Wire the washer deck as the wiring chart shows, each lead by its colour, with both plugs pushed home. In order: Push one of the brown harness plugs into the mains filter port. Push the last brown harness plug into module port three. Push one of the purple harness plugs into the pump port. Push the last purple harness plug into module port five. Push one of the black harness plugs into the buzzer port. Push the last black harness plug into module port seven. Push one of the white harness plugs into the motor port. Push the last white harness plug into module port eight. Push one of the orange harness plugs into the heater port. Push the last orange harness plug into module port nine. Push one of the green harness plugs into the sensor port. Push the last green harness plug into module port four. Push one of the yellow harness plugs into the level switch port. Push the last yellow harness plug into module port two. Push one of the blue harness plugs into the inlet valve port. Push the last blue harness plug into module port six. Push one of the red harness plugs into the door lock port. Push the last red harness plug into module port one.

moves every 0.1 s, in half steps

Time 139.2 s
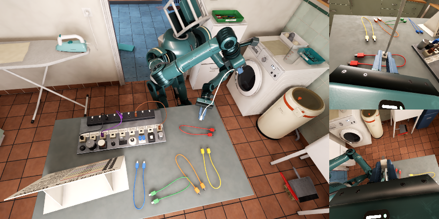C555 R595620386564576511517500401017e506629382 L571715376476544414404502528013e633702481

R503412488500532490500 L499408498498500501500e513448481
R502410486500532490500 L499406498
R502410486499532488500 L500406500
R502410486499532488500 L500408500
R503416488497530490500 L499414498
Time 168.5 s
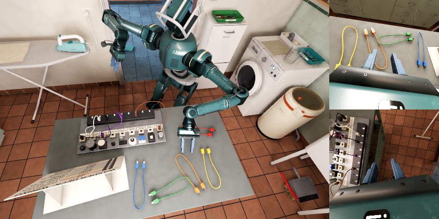C555 R428676441465591477446500584040e416638521 L543710316499568427400497499040e614666384

L568570430487484499500
L568570430486484498500
L569572435489486495500
L565568440489486495500
L550552453489488495500
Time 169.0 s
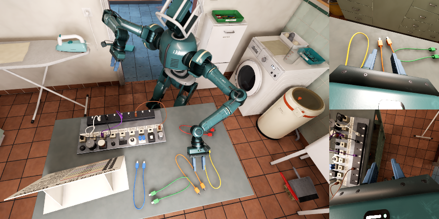C555 R428676441464591477446500584040e416638521 L562729297511560421401499485040e613670383

L532536469492492496500
L514516485
L504504495
L500500500
hold
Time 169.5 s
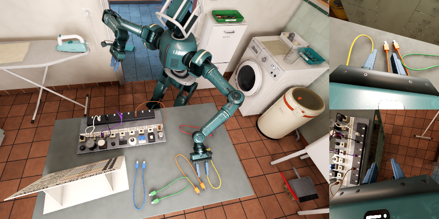C555 R428676441464591477446500584040e416638521 L567734293515557419402500482040e611671382

L499502496500500500496
L499510476500496500500
L501520457500494500494
L502526452500494500500e449502475
L502526459500494500500e453504480
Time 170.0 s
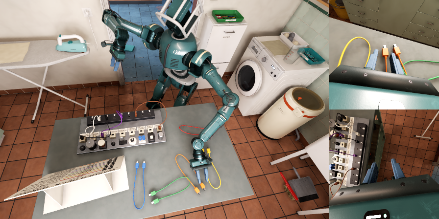C555 R428676441464591477446500584040e416638521 L567738286518557420402500478034e603672378

L500518470e464508484
L501520482500498500500e477510492
L503518488e482510493
L501520492e488512497
hold
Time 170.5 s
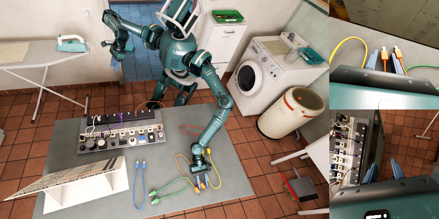C555 R428676441465591477446500584040e416638521 L567743280520557420403500476034e597675376

L502508499
hold
hold
L502504499
L500502497500500500466
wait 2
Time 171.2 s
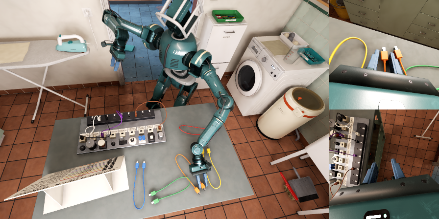C555 R428676441465591477446500584040e416638521 L567743280520557420403500476023e597675376

L500500500
hold
hold
hold
hold
L500488500
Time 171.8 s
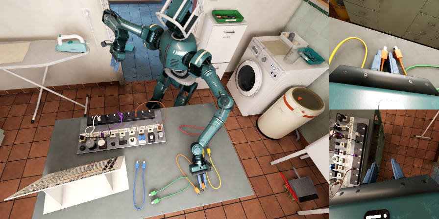C555 R428676441464591477446500584040e416638521 L567743280520557420403500476017e597675376

R503502498500498500500 L498472501503500500500
R518508491498488501500 L492446506508500501500
R539516482498472501503 L482426513516502501500
R565526467496454501500 L469412522524504502500
R585536457494440502500 L458406531532504504500
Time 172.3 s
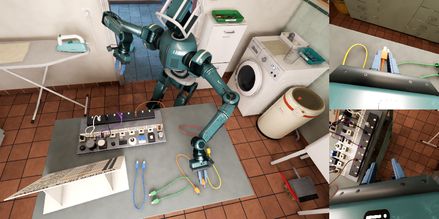C555 R439680436471590466426501568043e416639518 L562725284517568428402502478017e601668377

R596538455492434503500 L454402536534504502500
R601534456490432503500e501514464 L457400539533504501500e482456496
R603530462487432502500e501514467 L461400541528502502500e478454497
R605528468482434503500 L465398543523500501500
R610528474477436502500 L470398547517502500500
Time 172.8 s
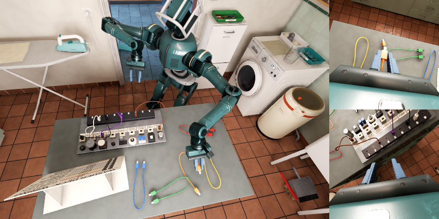C555 R466689425495584445401502512043e416644508 L552697295515584447402506482017e598657377

R612528480473436500500 L477400549512504499500
R615528485470436497500 L482402550506506501500
R618530488469438495500e498546467 L487404549500510503500
R623536492469440491500e500560460 L492406550495514504500
R626540497469440485500e505572456 L495406551494518505500
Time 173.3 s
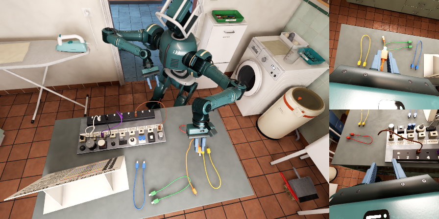C555 R498698421534566433411500455043e415656498 L548671309508584447400504492017e601650380

R624544501473440483500 L495410548494522505500
R614542500477446482500 L496414545495522506500
R582532500484462485500 L499428533496518505500
R547520500490478490500 L500444517497510502500e503480508
R520510500495490496500 L498456507498504501500
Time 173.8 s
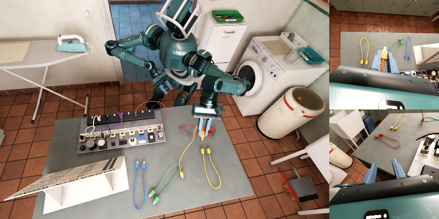C555 R520706421564550442432500426043e419673488 L548651318496582443400500508017e605646383

R504504499499496498500 L498462501
L500466500
L500466500
L500474500
L500482500
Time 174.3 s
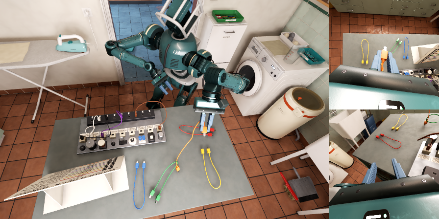C555 R521707421564550442433500426043e419673488 L548643318496582443400500508017e602642383

hold
hold
L500500500
hold
hold
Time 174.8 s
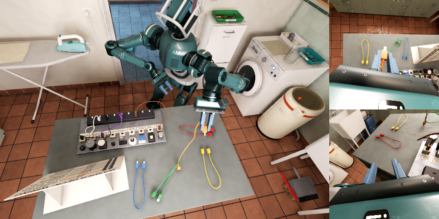C555 R520707421564550442433500426043e419673488 L548642318496582443400500508017e601641383

hold
hold
hold
hold
hold
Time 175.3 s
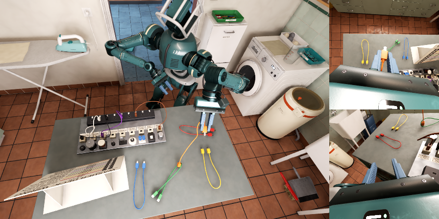C555 R520707421564550442433500426043e419673488 L548642318496582443400500508017e601641383

hold
hold
hold
hold
hold
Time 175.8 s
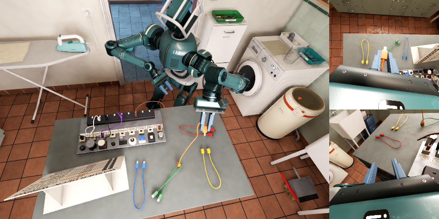C555 R520707421564550442433500426043e419673488 L548642318496582443400500508017e601641383

L497500490500498500500
L492500476500496500500
L483500460500494500500
L479500448500490500500
L477498442498490501500
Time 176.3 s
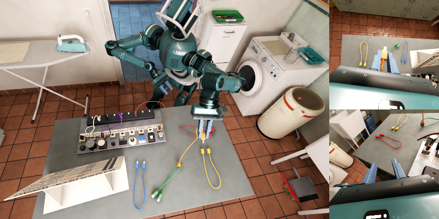C555 R520707421564550442433500426043e419673488 L545642310498582443400500503017e594639381

L478498439497490500500
L479496444499490498500
L479492451
L482480466498502501500
L487468482498508501500
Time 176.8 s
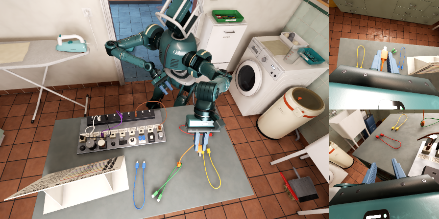C555 R520707421564550442433500426043e419673488 L539640296501582443400500498017e576634380

L488460494497512500500
L489460498499514498500
L493468500500510500500
L494478502500506500500
L497490500500504500500
